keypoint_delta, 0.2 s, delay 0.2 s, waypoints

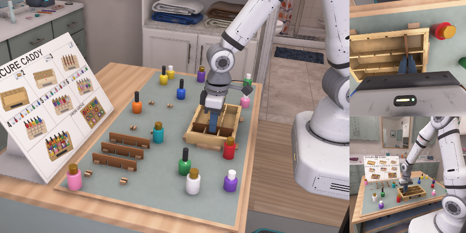R 140 550 901, 0 100 0, -26 0 -97, 3. Base. Camera 601, 2 50 87, 100 -4 0

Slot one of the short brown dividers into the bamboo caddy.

R500509500499500496502500504 B500500500
